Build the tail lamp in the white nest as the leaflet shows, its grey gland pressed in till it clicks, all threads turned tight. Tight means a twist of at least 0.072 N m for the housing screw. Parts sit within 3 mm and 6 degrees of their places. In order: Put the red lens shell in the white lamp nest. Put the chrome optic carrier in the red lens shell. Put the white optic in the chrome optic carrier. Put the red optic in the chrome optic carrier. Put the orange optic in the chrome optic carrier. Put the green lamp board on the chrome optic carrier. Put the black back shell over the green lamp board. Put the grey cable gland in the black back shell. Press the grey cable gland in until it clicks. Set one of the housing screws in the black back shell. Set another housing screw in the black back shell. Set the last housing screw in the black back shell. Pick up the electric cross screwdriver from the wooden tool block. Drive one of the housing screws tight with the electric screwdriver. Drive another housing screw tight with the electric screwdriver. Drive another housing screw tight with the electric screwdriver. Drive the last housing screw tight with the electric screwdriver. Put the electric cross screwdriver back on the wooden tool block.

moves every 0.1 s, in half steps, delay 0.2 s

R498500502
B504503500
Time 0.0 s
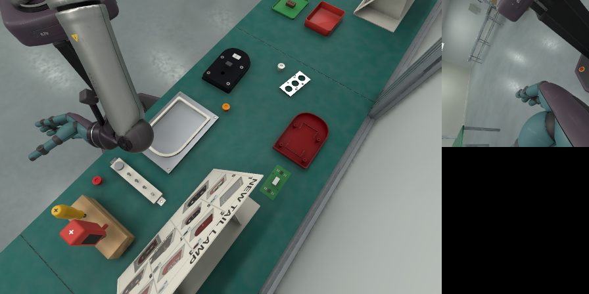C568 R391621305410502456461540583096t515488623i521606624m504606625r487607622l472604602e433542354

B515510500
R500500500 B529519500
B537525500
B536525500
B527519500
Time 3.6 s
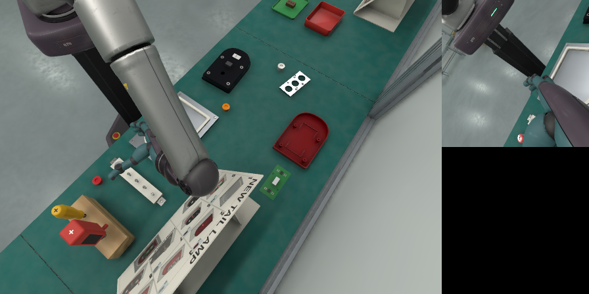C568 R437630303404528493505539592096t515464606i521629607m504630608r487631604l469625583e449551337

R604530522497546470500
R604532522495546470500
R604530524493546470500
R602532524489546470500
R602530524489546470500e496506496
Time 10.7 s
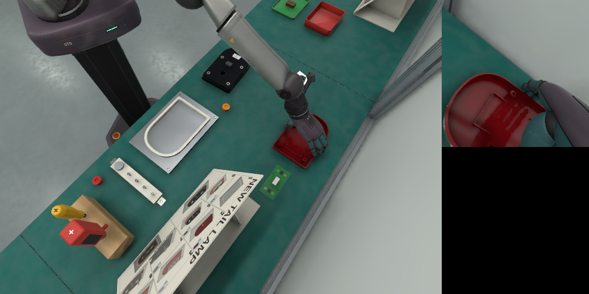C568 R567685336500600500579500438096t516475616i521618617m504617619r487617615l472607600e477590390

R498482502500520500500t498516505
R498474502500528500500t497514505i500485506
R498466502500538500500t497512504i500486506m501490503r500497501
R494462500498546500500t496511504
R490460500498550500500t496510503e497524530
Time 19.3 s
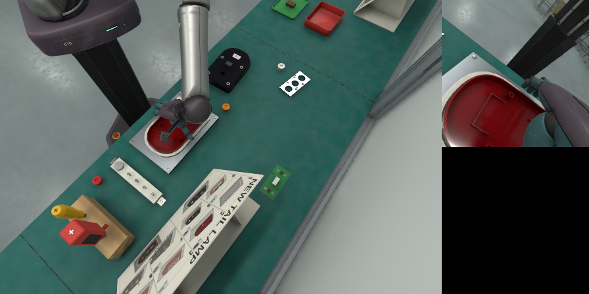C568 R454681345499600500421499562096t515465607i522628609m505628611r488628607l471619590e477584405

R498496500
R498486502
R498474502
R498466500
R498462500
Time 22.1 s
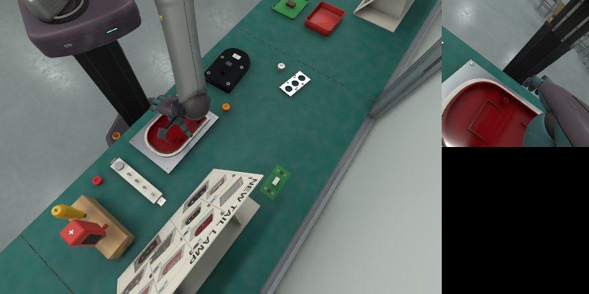C568 R454675345499600501421499561096t516465608i521628608m505629610r488629606l470624585e469548374

Rt500505505i498494506m499481506r499492504l500498502
Rt500511510i496486511m500442500r499459509l501483514
Rt499517513i495484512m501427479r501420487l505441517
Rt498517511i496483510m502437460r502423464l509420489
Rt501512506m501469465r501453455l508436461
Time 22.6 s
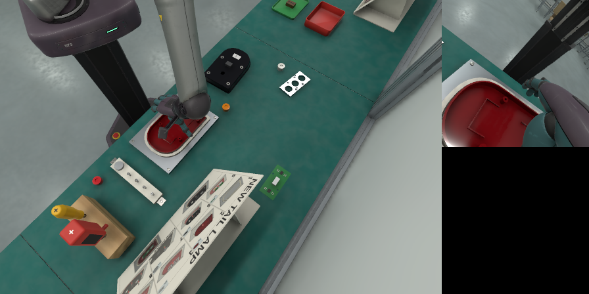C568 R454675345499600500421499561096t515470612i519623614m504606616r487617612l470620589e469548373

Rt501507503m500490482r500486472l505472461
Rm501498494r501498487l501496481
Rt500501500
R500496502500498500500t500512501i500483502r501500496l500500496
R500494502500494500500
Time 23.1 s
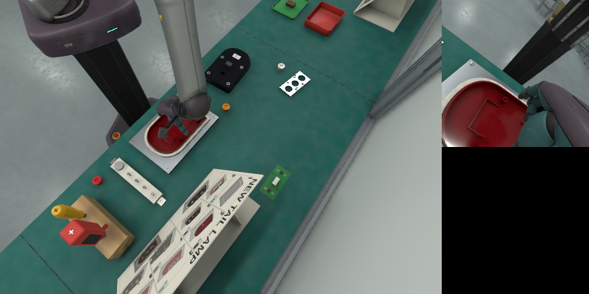C568 R454675345499600500421499561073t515488623i515606623m505544576r489540570l479539564e469548373

R508490504498484500500t499508502i500492502
R518486508498474500500t500516501i501487501m500500498r500501498l501500497
R534486517498462500500t500505500i500497500m500500499r500501500l500500499
R551488525498454500500t501517500i501484499m500500498r500501498l500500498
R563492531496448502500t501525497i501476496m500500497r500500497l500500497
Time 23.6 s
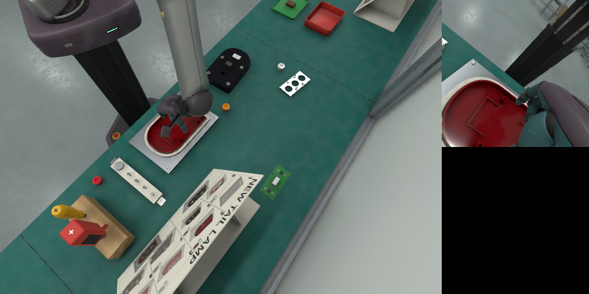C568 R455674346499600500416499554046t515505626i515587627m506544574r490540565l479539559e469547378

R571496533496446502500t500497499i500505499m500500501r500500501l500500501
R573498536496446502500i499514500r500500502
R577500536496446500500t499482500m500500502r500500502l500500502
R577500536496446500500m500500501r500500501
R577498536496444500500
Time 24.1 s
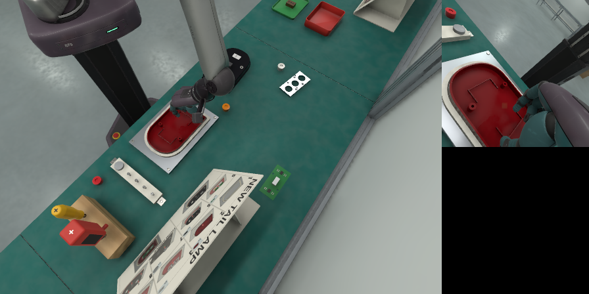C568 R467673351498600498404499526036t516512624i515582626m506544573r490540565l478539559e471548389

R575498536498444500500
R575498536498444498500
R575498536496446498500
R575498536496446498500
R577498536496446498500
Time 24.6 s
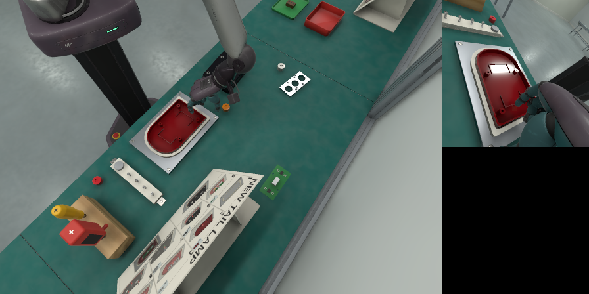C568 R483673358500600495401499486047t515504624i515589626m506544574r490540566l478539559e472551403

R577498536496446498500
R575498536496446498500
R575498536496444498500
R575498534498444498500
R575500534498444498500
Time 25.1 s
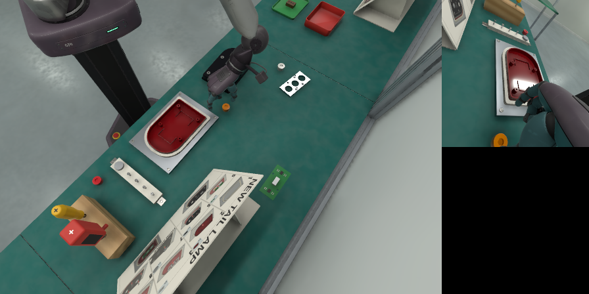C568 R497673364502600494410499455047t515504624i515589626m506544574r490540566l478539559e472553412

R575498534498446496500
R577498536498446496500
R575498536498446496500
R577498536498444496500
R575500534498444496500
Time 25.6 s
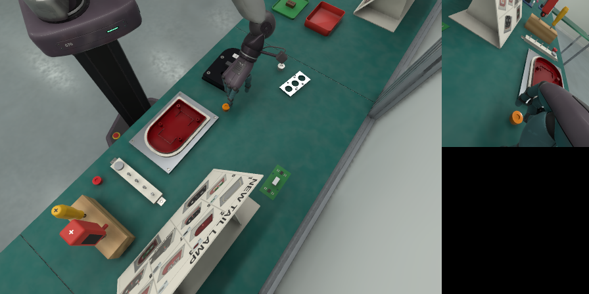C568 R512673370506600494433499426047t515504624i515589626m506544574r490540566l478539559e471556419

R575498534498444496500
R575498534498446496500
R577498536498446496500
R575498534498446496500
R575498534500446496500
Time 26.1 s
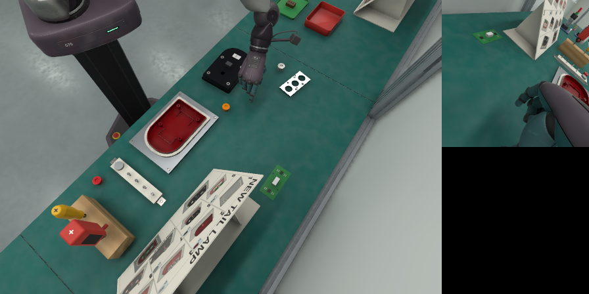C568 R529673378510599496467500406047t515504624i515589626m506544574r490540566l478539559e470559425

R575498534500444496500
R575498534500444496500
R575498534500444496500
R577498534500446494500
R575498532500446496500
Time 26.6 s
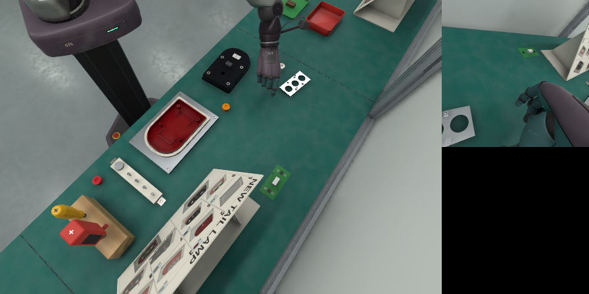C568 R542673383512599500499500400047t515504624i515589626m506544574r490540566l478539559e470561425

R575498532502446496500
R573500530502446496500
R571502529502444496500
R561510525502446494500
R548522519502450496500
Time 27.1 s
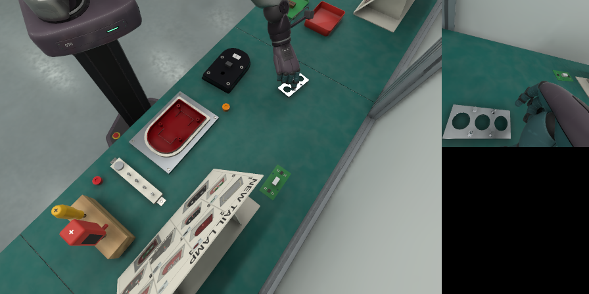C568 R559673391513599506538500408047t515504624i515589626m506544574r490540566l478539559e473564421

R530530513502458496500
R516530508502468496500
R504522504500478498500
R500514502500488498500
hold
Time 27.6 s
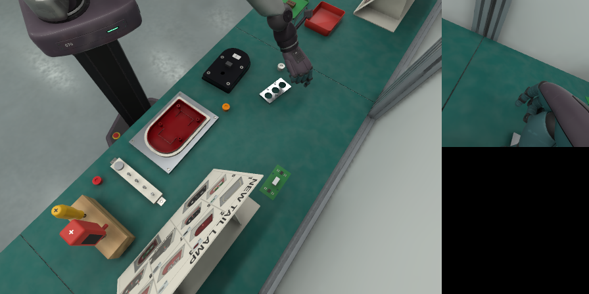C568 R567677394513599511562500422047t515504624i515589626m506544574r490540566l478539559e474567416

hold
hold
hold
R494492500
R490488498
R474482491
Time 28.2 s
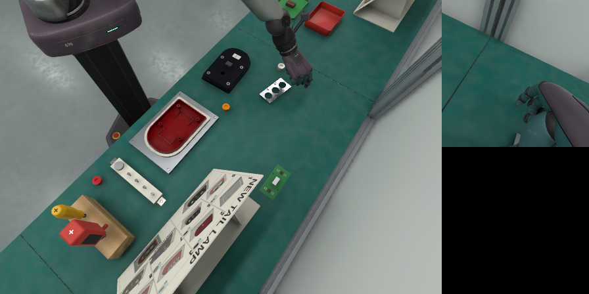C568 R567679394513598511566500425047t515504624i515589626m506544574r490540566l478539559e475568416

R456482483
R433484473500502500500
R415490466
R411500466
R417508468500502500500
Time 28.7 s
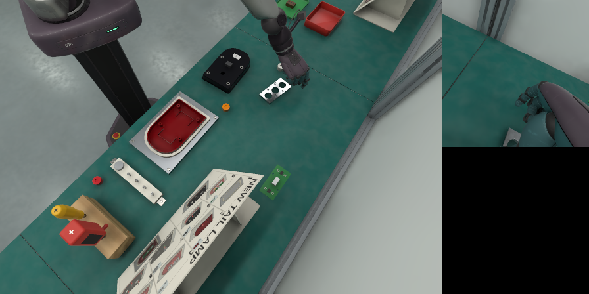C568 R561676391513598511566500425047t515504624i515589626m506544574r490540566l478539559e472562420

R438514477
R458514485
R476510492
R488506496
hold
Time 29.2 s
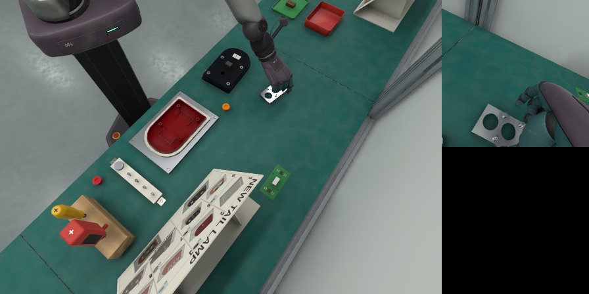C568 R548678386513598511566500424047t515504624i515589626m506544574r490540566l478539559e470560426

hold
hold
R498504500
R498510502
R498520502
R498528502
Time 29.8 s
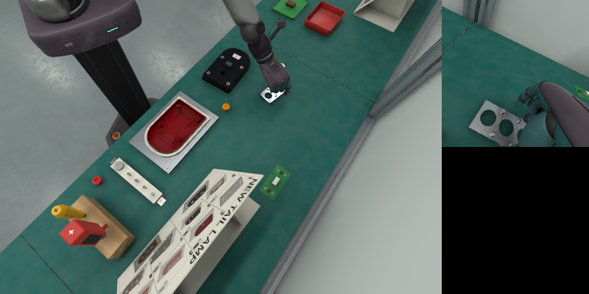C568 R547679386513598511565500424047t515504624i515589626m506544574r490540566l478539559e470561426

R496530500
R496524500
R498516500
hold
hold
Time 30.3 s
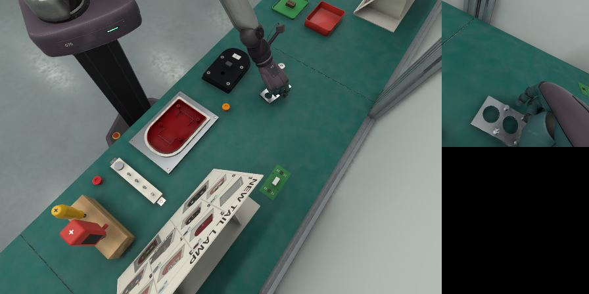C568 R547684386513598511565500424047t515504624i515589626m506544574r490540566l478539559e471565427

R496498500500502500500
R496498500
hold
R498498500t500508500i500495500
Rt500513500i500489500
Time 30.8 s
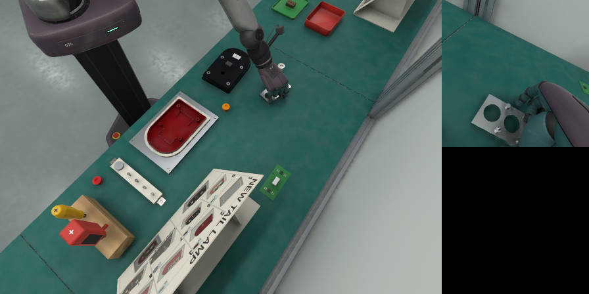C568 R547685386513598511565500424047t515504624i515589626m506544574r490540566l478539559e471566427

R498498498i500489500
Rt500504500i500498500
Rt501509499i501492499m500500498r500500498l501500498
Rt501517498i502484498m500500497r500500497
Rt501520497i502480497m500500497l501501497
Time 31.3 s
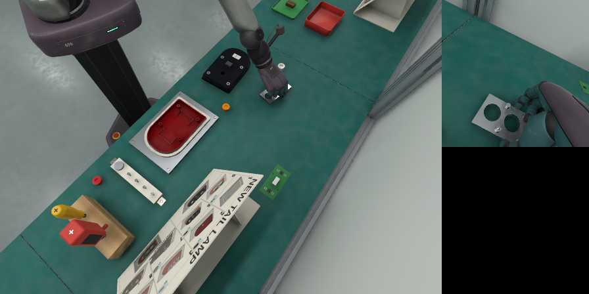C568 R547685386513598511565500424035t515513624i515582626m506544574r490540566l478539559e471566427

Rt501522496i502477496m500500497r500500497
Rt502523496m500500497r500500497l501500498
Rm500500497l500500498
R498496500m500500497r500500497l500500498
R498490500
R498484500500498500500t502521496i502479496m500500497r500500497l500501498
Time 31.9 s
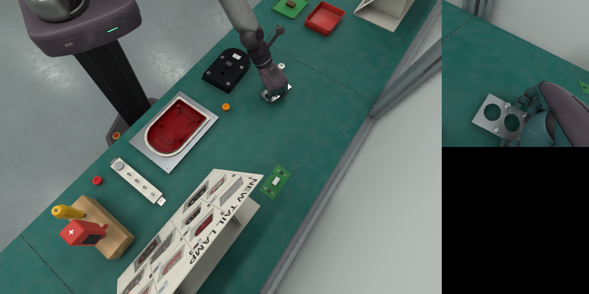C568 R547685386513598511565500424032t515515624i515580625m506544569r490540561l479539555e471566427

R498472500
R496460500500496500500t502520497i502480497m500500497r500501498l500501498
R488450498500494500500m500501497l500501498
R476446492500494500500r499501499
R452450481500494500500i501481497r499501499l500501499
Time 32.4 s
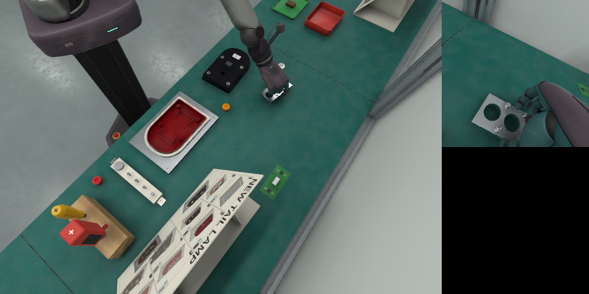C568 R547681386513599511566500425032t515515624i515580625m506544565r491541558l479541552e470561426

R429460471500494500500
R399474458500494500500e477474534
R379484448500492500500t501519497i502482498r500501499e477492546
R363492443
R357496439502492500500t501518497r500501499
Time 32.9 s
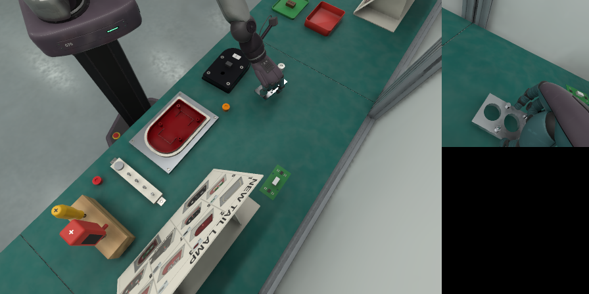C568 R536673381513598512569500428033t515515624i515580625m506545563r490542557l478542551e466554430

R355498439502494500500e491526534
R355498437500492500500t501519497i502481497
R355498439
R353498437500494500500e512546500
R353498437500494500500e520550484
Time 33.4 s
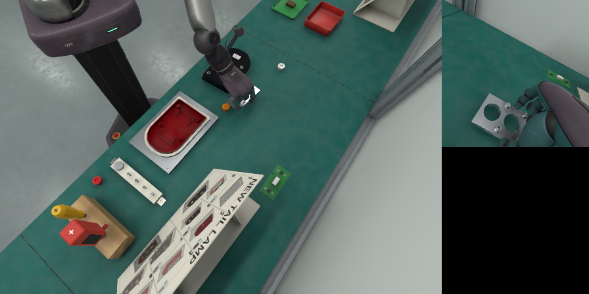C568 R512673371512598513572500431033t515515624i515580626m506545563r490543556l478542551e465557436

R353498437500492500500e527560473
R355498437500492500500e533564455
R355498439500492500500e535574439
R359500439500494500500e538578423
R365504443500494500500e538584413
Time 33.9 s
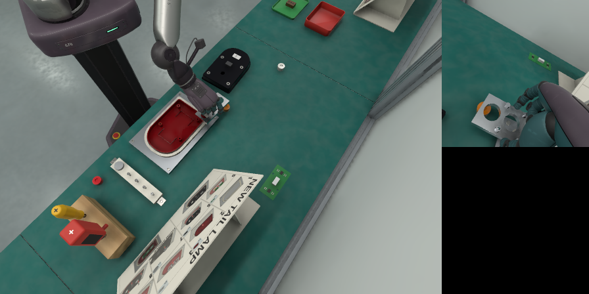C568 R482673357511598513576500435033t515515624i516580626m506545563r490543556l478542551e470570431

R383508452500494500500e528586413
R403510460e520578420
R433512473502496500500
R456512483
hold
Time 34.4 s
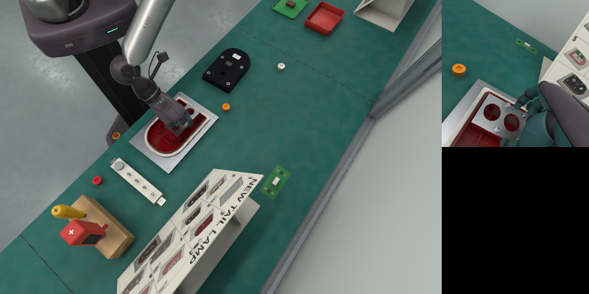C568 R459674347511599513578500438033t515515624i516580626m506545563r490543556l478542551e475585416

R488504498500498500500
hold
hold
R498500500
hold
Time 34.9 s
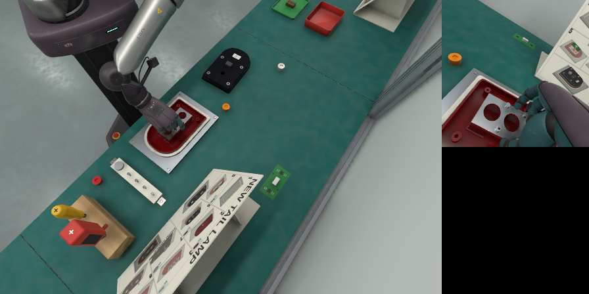C568 R455675346510598514579500439033t515515624i516580626m506545563r490543556l478542551e476588413

hold
R498500500500502500500
R496502502
R496506502
R496512502500502502500
R496520502
R496524502
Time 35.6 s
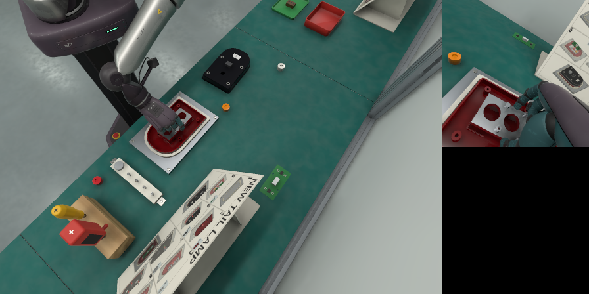C568 R455677346510599514578501438033t515515624i516580626m506545563r490543556l478542551e476588413

R496524500e498518498
R498520500e498516502
R498514500e498512500
Re498506500
hold
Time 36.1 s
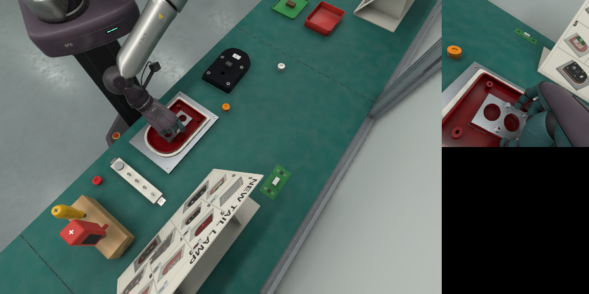C568 R455681346510599514578501438033t515515624i516580626m506545563r490543556l478542551e475591413

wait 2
Rt501510499i500490499
Rt500501500i500500501
Rt500498500i500502500
Rt500496500i501504500
Rt500491500i500507500m500499503r500499502l500499501
Ri500507500m500499507r500497503l501497503
Rt500495500i499502500m500498507r500498506l500499504
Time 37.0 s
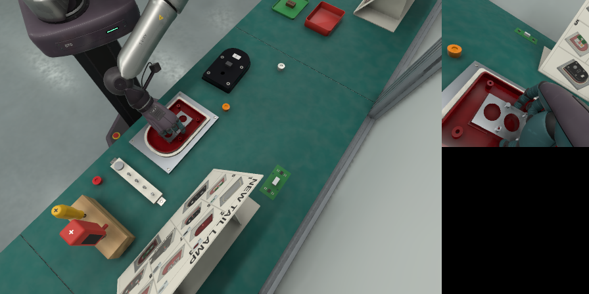C568 R455681346510599514578501438036t515513625i516583626m506545563r490543556l478542551e475591413

Rt500499500m500499507r500499504l500499503
R498492500m500500505l500499506
R498482500r500500502
R498470500r500500502
R498462500m500500501r500500502e500478510
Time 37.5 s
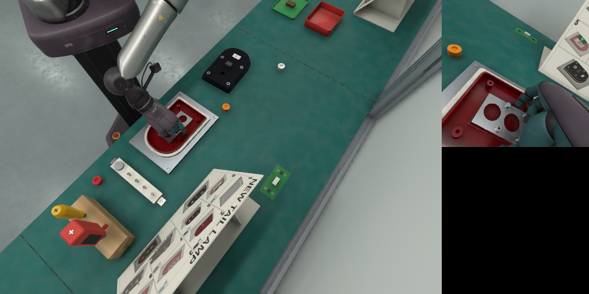C568 R455681346510599514578501438045t515506625i515587626m506543572r490540561l478540556e475591413

R496466500r500500502
Rr500500502
R498488502r500500502l501500500
hold
Rr500500501
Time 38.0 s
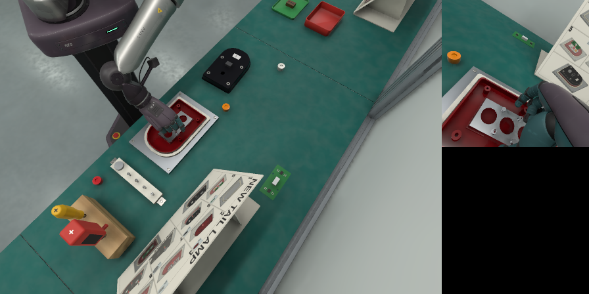C568 R454676346510599514578501437045t515506625i515587626m506543574r490540564l478539559e476587414

hold
hold
Re504478480
Re513442448
Re512410414
Re508390394
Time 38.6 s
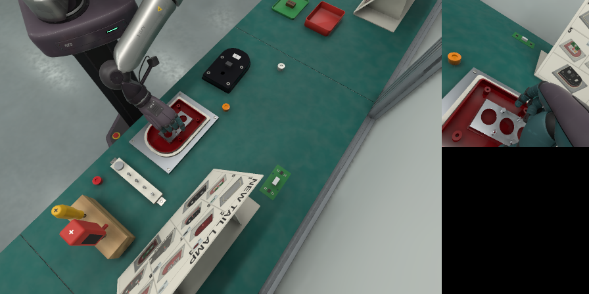C568 R455675346510599514578501438045t515506625i515587626m506543574r490540566l479539559e476586414

R498498498e498386380
Re487392376
Re477398375
Re465404373
Re455412373
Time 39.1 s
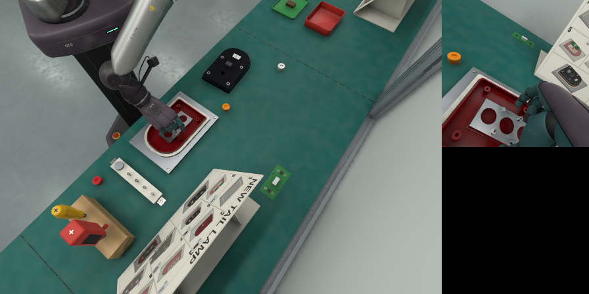C568 R454675346510599514578501437045t515506625i515587626m506543574r490540566l479539559e477568394

Re447418375
Re438428379
Re430436381
Re424444384
Re438460413
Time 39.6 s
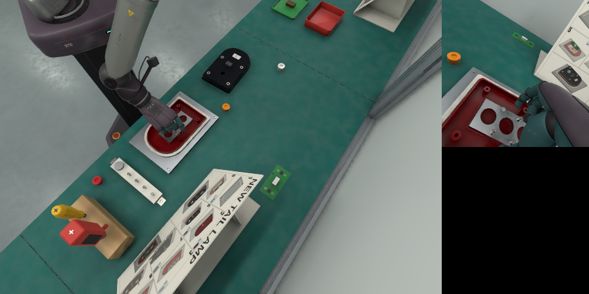C568 R454675346510599514578501437045t515506625i515587626m506543574r490540566l479539559e467549366

hold
hold
hold
hold
hold
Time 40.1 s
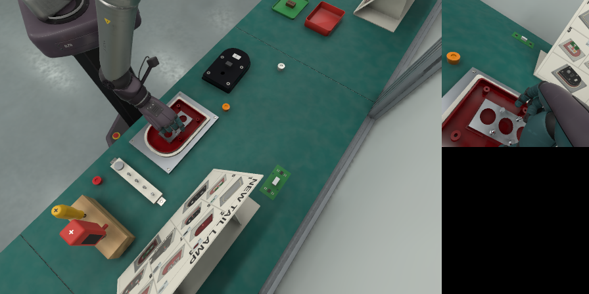C568 R455675346510599514578501438045t515506625i515587626m506543574r490540566l479539559e459544355

R498492500502500498500t500504500i500496500
R498484502t500510500i500490500
R506472506504500496500t500510500
R518462514506498494500t500510500i500490500
R541462531508498492500t500502500
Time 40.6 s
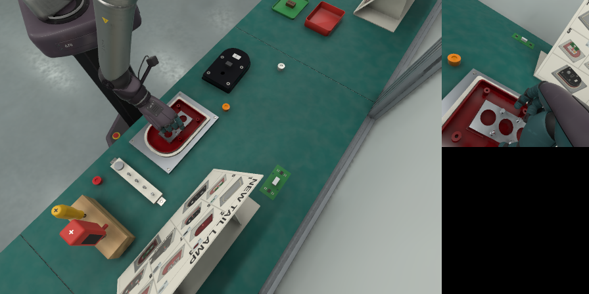C568 R455674346510598515578501438036t515512625i515581626m506543574r490540566l479539559e458543355

R565466545510496492500t500502500
R591478562510496492500t500502500e509464558
R611486574510496492500t500504499i500495499
R620494582510496490500t500502500i500500499
R624498587510496490500t500501500
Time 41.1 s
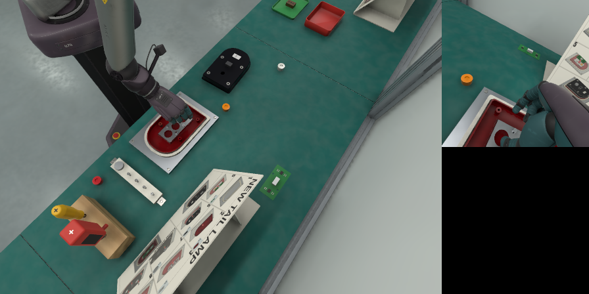C568 R468668354515597521579501439024t515519625i515573626m506543574r490540566l479539559e457534362

R624498587510498490500
R626498587510496490500e523498564
R626498589510496492500e521502560
R626498589512496492500e521508558
R626498589512498492500
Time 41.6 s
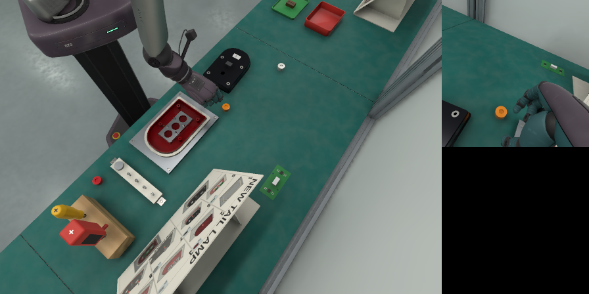C568 R490668369519594527581500441024t515520625i515574625m506543574r490540566l479539559e460533372

R626498587512498490500
R626498587510496490500
R624498587510496490500
R626498587510496490500
R626498587512496492500e525534547
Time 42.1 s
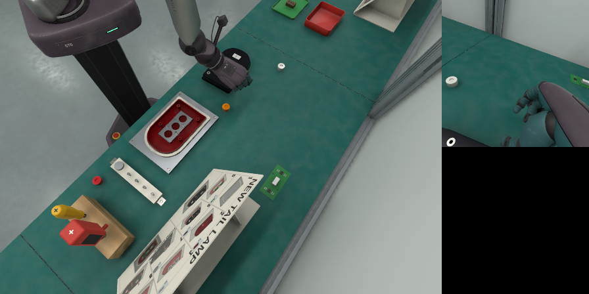C568 R517668388524590535582500443024t515520625i515574625m506543574r490540566l479539559e465536383

R626498587512496492500e525540547
R624498587510496492500e527546545
R618506582510498490500e527554537
R607516574510498490500e529564529
R587532560510498492500e530574517
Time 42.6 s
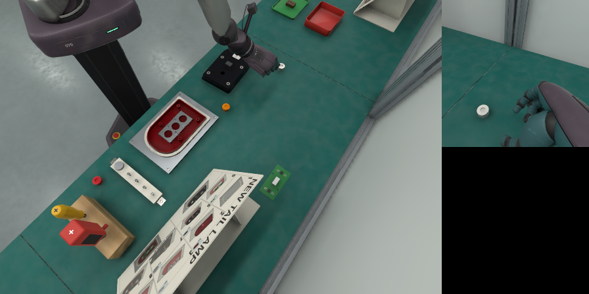C568 R542668405527586543584501445024t515520625i515574625m506543574r490540566l479539559e470543391

R563544545510498492500e528578509
R537548527e522570496
R518542512506498494500e516556492
R506528504e508534492
Re504520496
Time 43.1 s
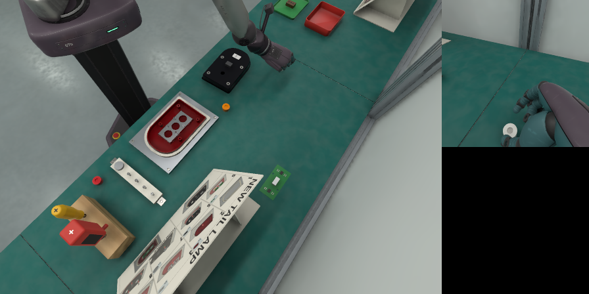C568 R554675413530583548585500447024t515520625i515574625m506543574r490540566l479539559e474554393

hold
hold
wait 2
R496504500
R496510500498500500500
R496520500
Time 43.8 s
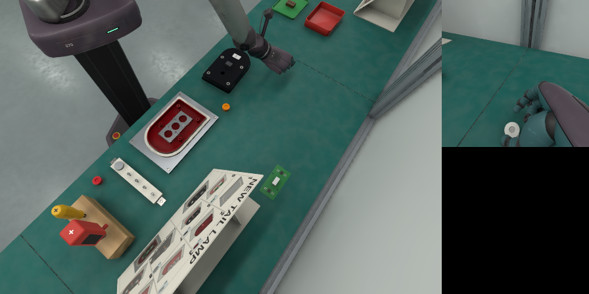C568 R555677414531582549585500447024t515520625i515574625m506543574r490540566l479539559e475559392

R496528500
R496528500
R498524500
hold
hold
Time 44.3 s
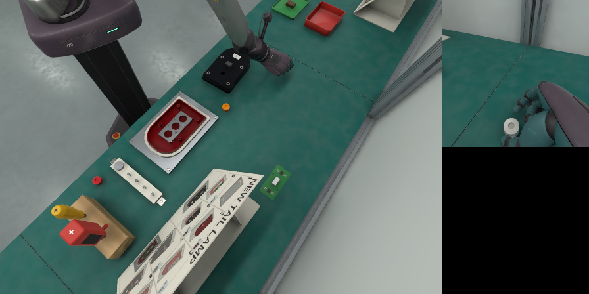C568 R555682413530582548585500447024t515520625i515574625m506543574r490540566l479539559e476563392

hold
hold
R498500502t500511500i500490501
Rt500504499i500497500
Rt500504500i500497500
Rt500502500i500497500
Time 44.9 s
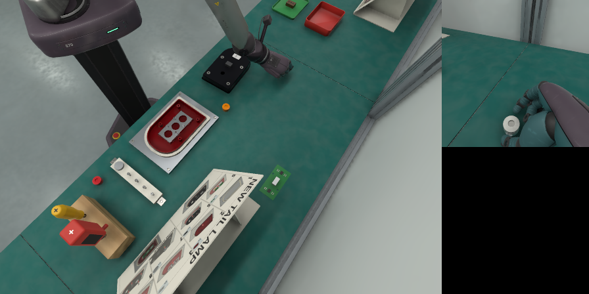C568 R555683413531582548585500447022t515521625i515572625m506543574r490540566l479539559e476564392

Rt500505499i500493499m500500499r500500499
R498496500t500503500i500496500m500501500r500500501
R498492500500502500500t500503499i500497499r499500500
R498484500t501507498i501494498m500500498r500500498l500501498
R496470502500504500500t501509498i501492498m500500497r500500497l501500497
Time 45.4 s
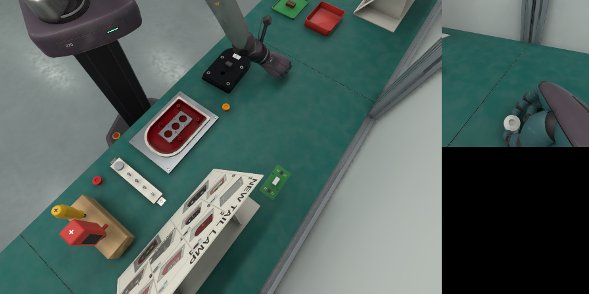C568 R555684414531582548585500447013t515527624i515566625m506543573r490540566l479539559e476564392

R496458500500506500500i501492498
R488446496500508500500m500500497r500500497l501501497
R474444487500508500500m500500497r500500497l501500497
R453450473500508500500m500500497
R429462457500510500500m500500497r500500497l500500498
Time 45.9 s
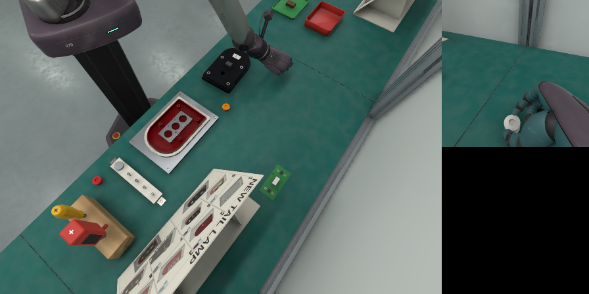C568 R555678413532582547583500445012t515528624i515566625m507544571r490540563l479539556e475559394

R403476440500510500500
R383488430500510500500m500500497r500501497l500501498
R372494421500510500500e483468448
R368498419500510500500m500500497
R366498419500510500500m500501498r500501499l500501499
